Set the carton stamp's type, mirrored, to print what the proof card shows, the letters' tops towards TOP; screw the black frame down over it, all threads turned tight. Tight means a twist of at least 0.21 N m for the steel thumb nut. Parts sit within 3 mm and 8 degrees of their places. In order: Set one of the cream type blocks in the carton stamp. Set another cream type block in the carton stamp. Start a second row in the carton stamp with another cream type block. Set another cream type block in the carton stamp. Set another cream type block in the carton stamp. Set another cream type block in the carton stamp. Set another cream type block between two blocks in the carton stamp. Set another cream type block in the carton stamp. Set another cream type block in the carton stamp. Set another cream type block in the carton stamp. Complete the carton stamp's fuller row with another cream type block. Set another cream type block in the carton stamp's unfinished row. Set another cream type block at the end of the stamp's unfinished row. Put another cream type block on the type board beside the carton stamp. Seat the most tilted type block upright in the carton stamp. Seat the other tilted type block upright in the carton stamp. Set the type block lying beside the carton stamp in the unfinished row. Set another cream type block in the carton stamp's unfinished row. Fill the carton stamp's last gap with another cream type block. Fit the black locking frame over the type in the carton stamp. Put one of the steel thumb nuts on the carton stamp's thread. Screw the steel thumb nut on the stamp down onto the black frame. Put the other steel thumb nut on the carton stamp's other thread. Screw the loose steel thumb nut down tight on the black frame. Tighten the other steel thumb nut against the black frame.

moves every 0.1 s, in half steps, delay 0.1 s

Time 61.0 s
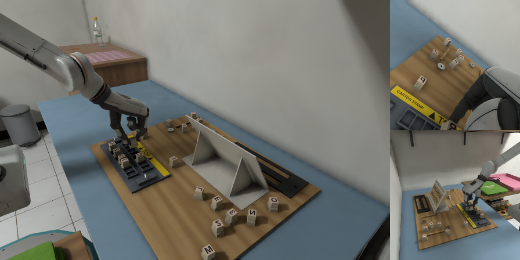C530 R451611420500600499580501560006t522546676i523584677m509564589r485561580l469559572e342492379

R501530496500506500500
R501534498
R498530499
R498524499
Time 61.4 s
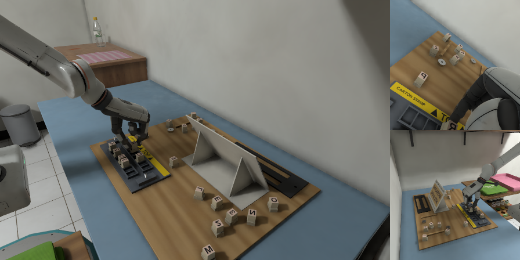C530 R451617419499600500582501558006t522546676i523584677m509564589r485561580l469559572e347492380

R499516497
R501510498
R500510500
hold
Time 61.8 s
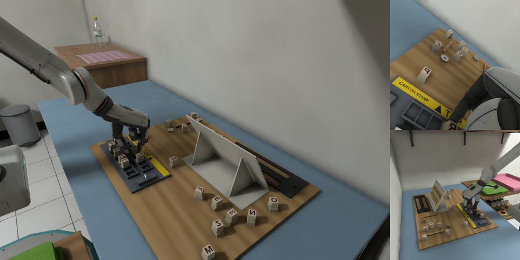C530 R451621419499600500582501558006t522546676i523583677m509564589r485561580l469559572e349492381

hold
Rt501509498i501493498
Rt500503499i500497499
Rt500499500i500501500
Rt500499500i500501500
Rt500498500i500502500
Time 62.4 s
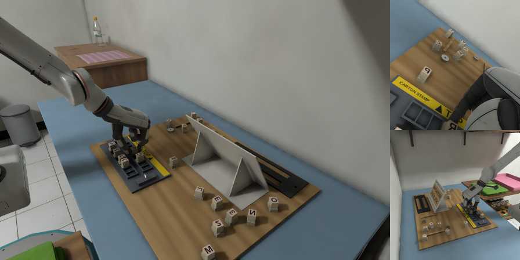C530 R451621419500600500582501558009t522545676i523585677m509564589r485561580l469559572e349492381

Rt500498500i500502500
Rt500494500i499507500m500499502r500499502l500499502
Rt500490500i499512500m500500503r500498506
Ri499511500m500499507r500498505l501497507
